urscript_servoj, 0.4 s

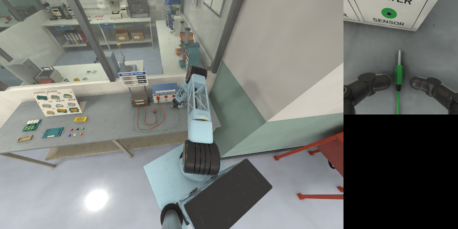R joints 35 81 14 85 41 -19 29, 772 -351 838, 39 -26 -88, -34 -93 13, 29, tips 0 -27 158, 30 125 157, 0 25 160, -30 125 157. Torso joints 829. Camera 2 167 1970, 50 -28 -82, -49 -87 0
servoj([0.6156, 1.4165, 0.2462, 1.4771, 0.7240, -0.3345, 0.4980])
rq_move(207)
set_thumb([0.000, -0.027, 0.158])
set_index([0.030, 0.125, 0.157])
set_middle([0.000, 0.025, 0.160])
set_ring([-0.030, 0.125, 0.157])
set_torso([0.829])

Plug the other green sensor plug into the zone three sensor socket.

servoj([0.6186, 1.4372, 0.2492, 1.4586, 0.7093, -0.3336, 0.4963])
rq_move(216)
set_thumb([0.000, -0.024, 0.156])
set_index([0.030, 0.123, 0.158])
set_middle([0.000, 0.020, 0.159])
set_ring([-0.030, 0.123, 0.158])
